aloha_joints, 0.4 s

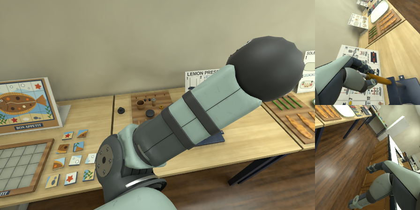R joints 167 21 31 130 52 -10 19, 444 -221 1182, 0 0 -100, 91 -42 0, 81, tips 13 -8 103, 20 86 105, 5 88 106, -9 34 55. L joints 136 -12 -34 102 -25 1 16, 575 325 1085, 1 3 -100, -97 -26 -2, 10, tips 13 -27 104, 20 -49 105, 5 -50 105, -8 -37 47. Torso joints 818. Base. Head 65 46. Camera 88 73 1552, 29 63 -72, 91 -42 0
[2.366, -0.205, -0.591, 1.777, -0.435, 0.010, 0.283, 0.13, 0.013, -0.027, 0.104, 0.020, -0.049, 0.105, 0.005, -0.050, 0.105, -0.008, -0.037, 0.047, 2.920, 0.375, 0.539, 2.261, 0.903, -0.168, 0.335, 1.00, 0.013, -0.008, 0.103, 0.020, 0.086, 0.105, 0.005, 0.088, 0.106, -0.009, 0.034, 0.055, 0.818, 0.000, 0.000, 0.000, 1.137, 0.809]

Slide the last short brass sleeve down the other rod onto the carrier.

[2.338, -0.206, -0.588, 1.779, -0.430, 0.040, 0.289, 0.12, 0.013, -0.025, 0.104, 0.020, -0.050, 0.105, 0.005, -0.051, 0.105, -0.008, -0.037, 0.047, 2.920, 0.375, 0.539, 2.261, 0.904, -0.169, 0.334, 1.00, 0.013, -0.008, 0.103, 0.020, 0.088, 0.106, 0.005, 0.088, 0.105, -0.009, 0.033, 0.055, 0.818, 0.000, 0.000, 0.000, 1.137, 0.809]
